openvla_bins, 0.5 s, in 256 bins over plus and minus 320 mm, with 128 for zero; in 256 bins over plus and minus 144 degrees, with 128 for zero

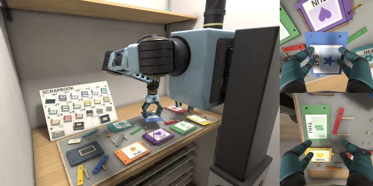R 288 89 984, 1 96 29, -61 -23 76, 72, tips 19 -44 131, 19 44 131, -19 44 131, -19 -44 131. L 76 132 956, 1 95 30, -98 7 -19, 61, tips 19 38 131, 19 -39 131, -19 -39 131, -19 38 131. Base. Camera 501, -1 -96 -29

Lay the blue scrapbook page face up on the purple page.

128 128 128 128 128 128 166 128 128 128 128 128 128 128 128 128 128 128 128 137 136 96 128 168 140 106 128 126 128 128 131 127 128 130 127 128 126 127 128 128 128
